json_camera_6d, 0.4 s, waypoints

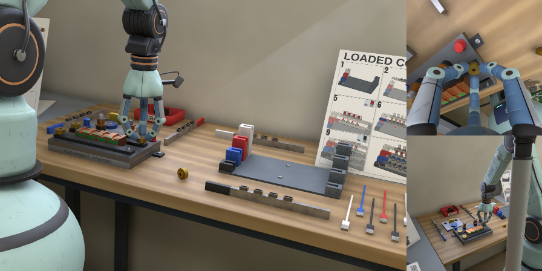R -140 -6 1027, -7 95 32, 5 32 -95, 20, tips 0 -19 147, 15 9 146, -15 9 147. Base. Camera 381, 7 -95 -31
{"arm": {"position": [-0.140, -0.006, 1.027], "rotation": [0.996, 0.053, 0.076, 0.055, 0.321, -0.946], "gripper": 0.020, "thumb": [0.000, -0.019, 0.147], "index": [0.015, 0.009, 0.146], "middle": [-0.015, 0.009, 0.147]}, "base": [0.000, 0.000, 0.000]}

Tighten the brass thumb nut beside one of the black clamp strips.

{"arm": {"position": [-0.140, -0.009, 1.026], "rotation": [0.537, -0.229, 0.812, 0.841, 0.229, -0.491], "gripper": 0.029, "thumb": [0.000, -0.022, 0.146], "index": [0.019, 0.011, 0.146], "middle": [-0.019, 0.012, 0.146]}, "base": [0.000, 0.000, 0.000]}
